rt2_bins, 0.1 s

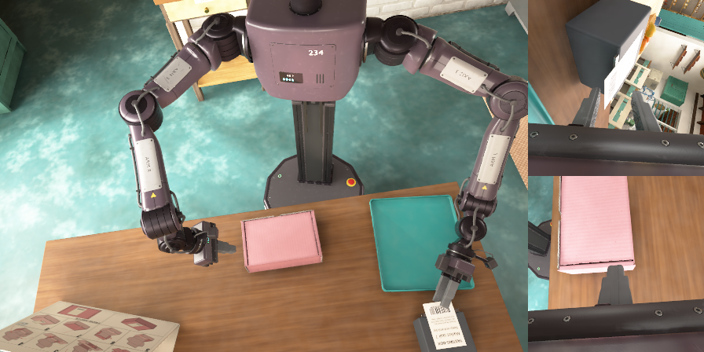R 561 -168 154, -16 55 -82, 96 29 0, 0. L 609 416 91, 89 -29 -36, 40 12 91, 40. Base. Camera 854 113 1207, -45 -19 -88, -16 98 -12

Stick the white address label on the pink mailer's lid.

0 128 128 128 128 128 128 255 129 128 128 128 128 128 162 128 128 128
